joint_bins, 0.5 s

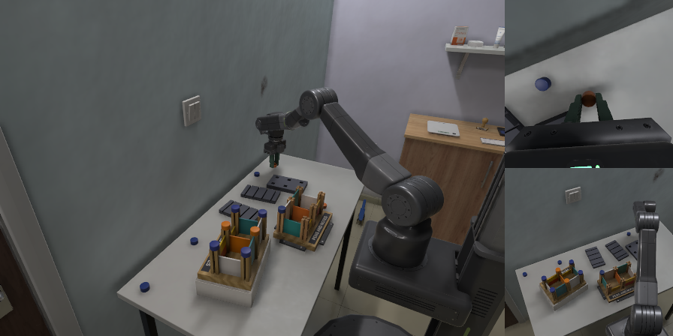R joints 30 73 37 0 69 -14, 651 -417 39, 0 0 -100, -27 -96 0, 25. Torso joints 463. Base. Camera 121 838 747, 41 -78 -47, -89 -46 1

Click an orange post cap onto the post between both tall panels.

112 76 219 128 89 144 2 128 128 128 128
